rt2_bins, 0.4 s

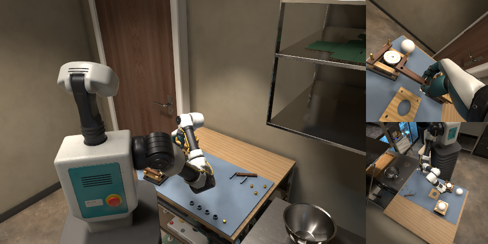R 493 -299 147, 0 2 -100, 74 67 1, 12, tips 15 32 124, 24 58 126, 7 58 126, -10 42 56, -22 42 51. Base. Camera -730 -181 983, 87 -11 -48, -15 -99 -5

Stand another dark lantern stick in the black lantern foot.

0 129 205 139 130 128 140 255 128 128 128 128 128 128 128 128 128 128 128 128 128 128 128 128 128 128
